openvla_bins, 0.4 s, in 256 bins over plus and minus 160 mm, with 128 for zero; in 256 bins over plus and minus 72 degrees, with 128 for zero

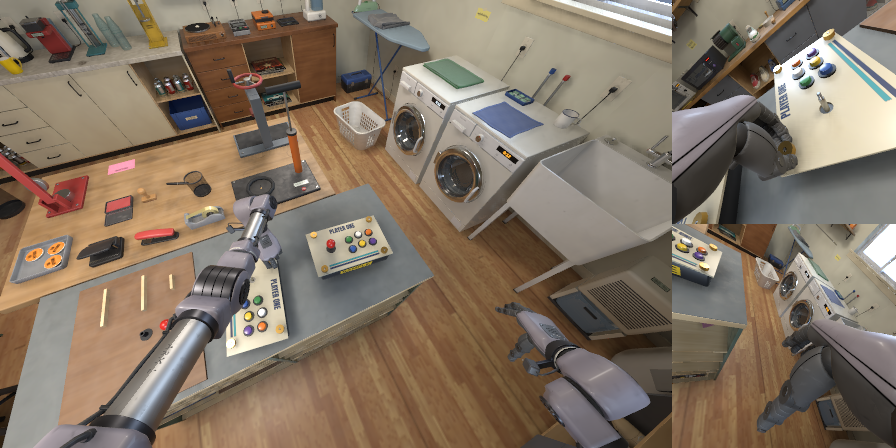R 459 290 600, 0 54 84, 20 -82 53, 96, tips 15 -12 123, 26 105 124, 5 106 125, -16 106 122, -40 102 103. L -247 139 841, 0 54 84, -49 -73 47, 17, tips 17 -31 124, 22 -63 125, 5 -63 126, -12 -43 56, -28 -40 50. Base. Head 11 57. Camera 854, 0 -54 -84

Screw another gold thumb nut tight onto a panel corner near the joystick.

128 128 128 128 128 128 255 128 128 128 128 128 128 128 128 128 128 128 128 128 128 128 127 129 128 128 129 129 6 127 128 127 128 128 128 128 128 128 128 128 128 128 128 128 128 128 128 128 128
